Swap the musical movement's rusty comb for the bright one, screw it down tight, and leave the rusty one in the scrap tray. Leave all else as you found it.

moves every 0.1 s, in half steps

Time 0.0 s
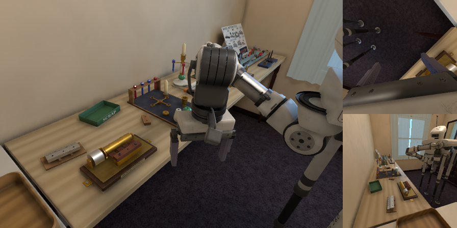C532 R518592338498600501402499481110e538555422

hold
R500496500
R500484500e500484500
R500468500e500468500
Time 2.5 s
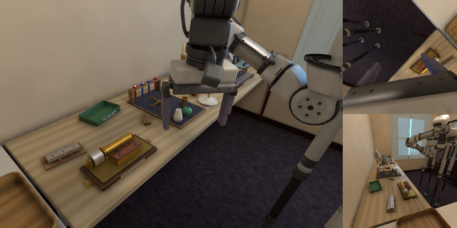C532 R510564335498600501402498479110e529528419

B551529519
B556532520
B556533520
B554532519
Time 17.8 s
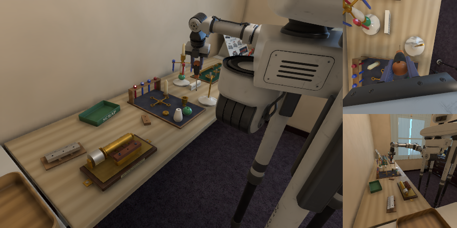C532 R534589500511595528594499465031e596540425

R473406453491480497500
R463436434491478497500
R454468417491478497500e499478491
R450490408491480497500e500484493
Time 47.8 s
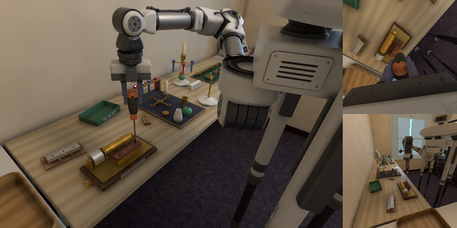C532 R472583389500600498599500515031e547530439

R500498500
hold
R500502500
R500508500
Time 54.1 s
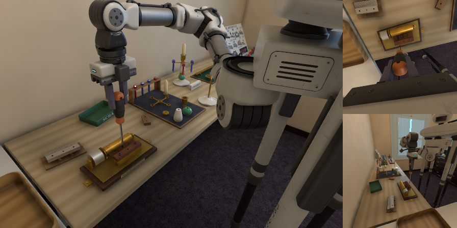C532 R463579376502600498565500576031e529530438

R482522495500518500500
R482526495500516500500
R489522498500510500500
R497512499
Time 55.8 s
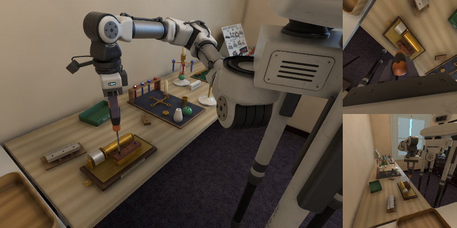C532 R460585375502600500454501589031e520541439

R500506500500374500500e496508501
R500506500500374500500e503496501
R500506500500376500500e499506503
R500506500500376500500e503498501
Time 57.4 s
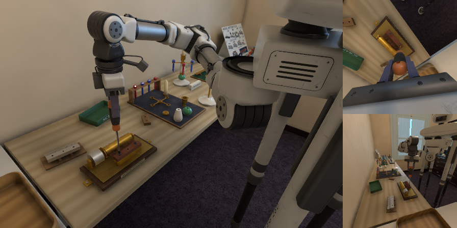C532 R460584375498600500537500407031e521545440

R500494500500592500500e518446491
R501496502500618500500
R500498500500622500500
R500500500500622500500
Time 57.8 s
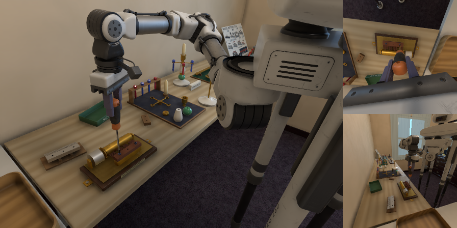C532 R460584375498600501457500410031e524534438

R500500500500622500500e503480493
R500500500500622500500e499488496
R500500500500622500500e494500499
R500498500500624500500e494498499
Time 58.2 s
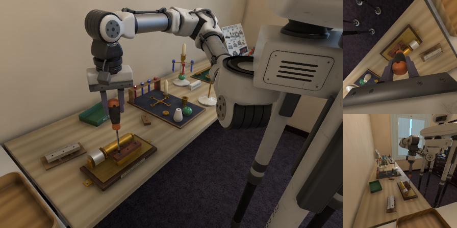C532 R460584375500600502403500474031e524531437

R500498500500624500500e497498499
R500500500499622498500e497500499
R500500500499622498500e501496497
R500500500500622500500e498504501
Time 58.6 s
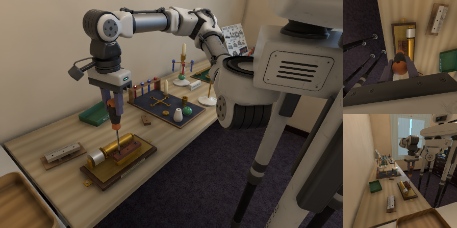C532 R460584375502600501418501557031e524531437

R500500500500624500500e502498499
R500500500500624500500e501502502
R500500500500624500500e499510503
R500500500500622500500e504502502
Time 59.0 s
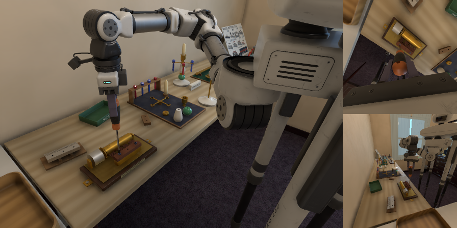C532 R460584375502600500492500600031e524531437

R500500500500622500500e506498501
R500498500500622500500e506500501
R500500500500624500500e505506504
R500500500500624500500e507496500
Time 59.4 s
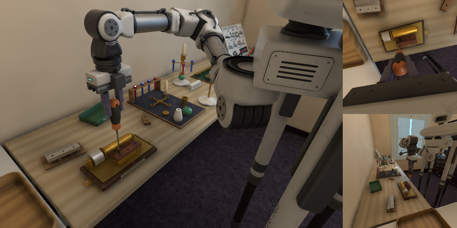C532 R460584375501600498571500570031e525531438

R500500500500614500500e504502502
R500500500500574500500e498512504
R500500500498530501500
hold
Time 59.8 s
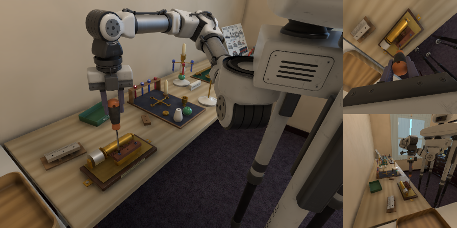C532 R460584375500600498594501533031e525533438

R500498500500500500500
R500500500
R501506502
R503510501500492500500
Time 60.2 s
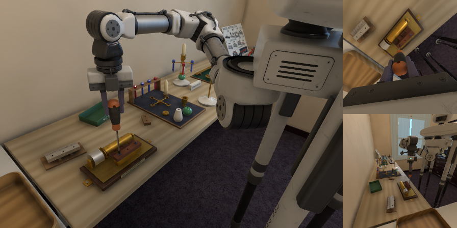C532 R460585375500600498594500534031e525533438

R503508501500452500500
R500504500500408500500
R500504500502382499500e472552509
R500504500500376500500e482528502
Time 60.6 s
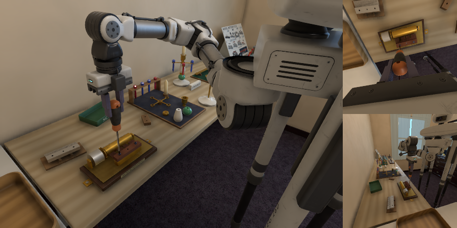C532 R460585375501600499555501583031e522541440

R500504500500376500500e491512501
R500504500500376500500e495494496
R500504500500376500500e496498498
R500504500500376500500e502492499
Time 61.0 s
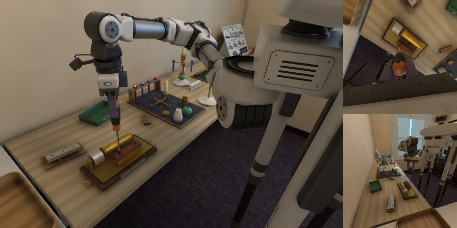C532 R460585375502600500472501596031e521541440

R500504500500376500500e494504499
R500504500500376500500e497500499
R500504500502374499500e500496500
R500504500500374500500e499500498
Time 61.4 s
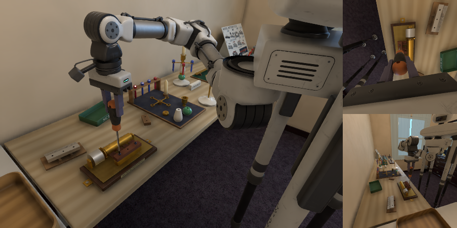C532 R460585375501600502408500540031e520540439

R500504500500376500500e500504500
R500504500500376500500e501504502
R500504500500376500500e500504500
R500504500500376500500e504504502
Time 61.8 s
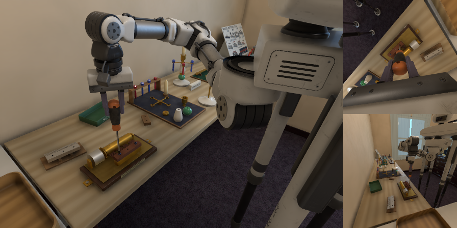C532 R460585375499600502410500456031e521541440

R500504500500376500500e504506502
R502504499500376500500e501508502
R500504500500374500500e501508502
R501504502500374500500e505510504
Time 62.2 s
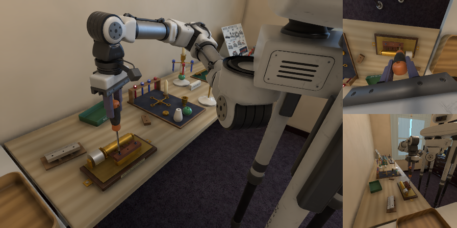C532 R460585375498600501476500403031e521542440

R501504502500376500500e495526503
R501502502500384500500e489540505
R500498500500424500500
R500492500500476500500
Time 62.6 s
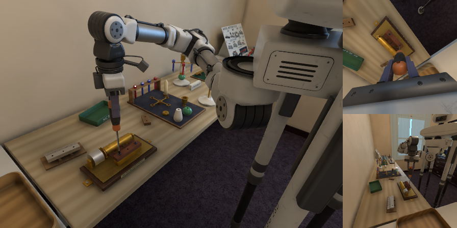C532 R460584375498600499540500408031e520548441

R500490500500542500500e508474497
R500494500500592500500e514452493
R500498500500618500500e521442491
R500498500500622500500
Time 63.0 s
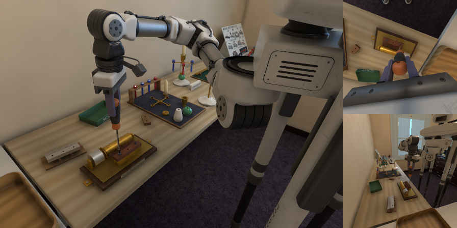C532 R460583375498600501478500403031e522540440

R500498500500622500500
R500500500499622498500
R500500500500622500500e508466490
R500500500500624500500e503480493
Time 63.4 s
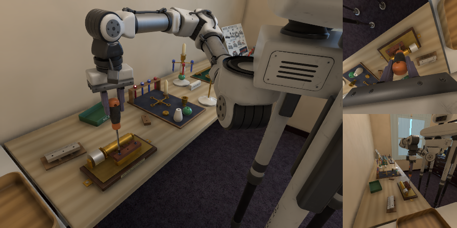C532 R460583375499600502411500454031e525531437

R500498500500624500500e494500499
R500500500500622500500e496502501
R500500500500622500500e497500499
R500500500500622500500e497500499
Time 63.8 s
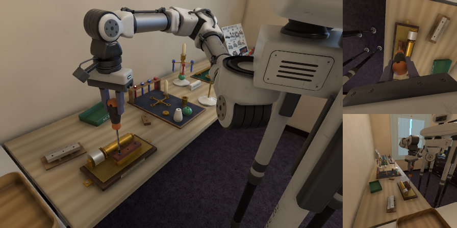C532 R460583375501600502408500538031e524531437

R500498500499624498500e502496499
R500500500499624498500e500502500
R500500500500622500500e504498499
R500500500500622500500e501504502
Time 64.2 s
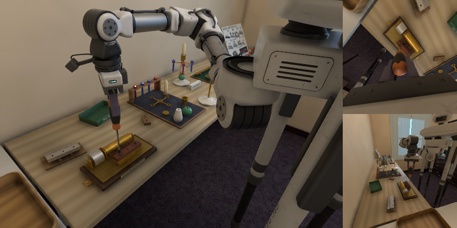C532 R460583375502600500470500595031e524531437

R500498500500624500500e504500502
R500500500500624500500e506500501
R500500500500622500500e502508503
R500500500500622500500e506500501
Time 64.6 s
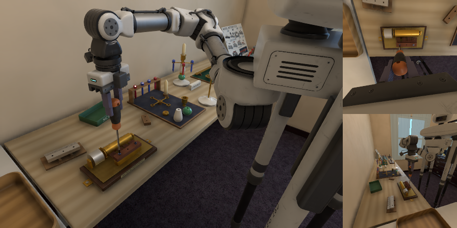C532 R460583375502600499554500584031e525531437

R500500500500622500500e506500501
R500500500500616500500e506500501
R500498500500576500500
hold
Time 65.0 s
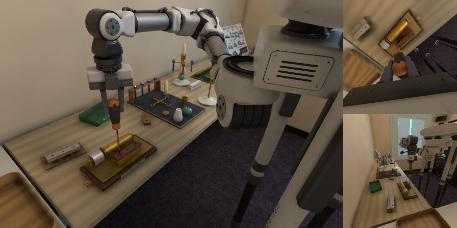C532 R460583375500600498594500534031e526531438

hold
hold
R500508500
R502516499500492500500
R502512499500452500500
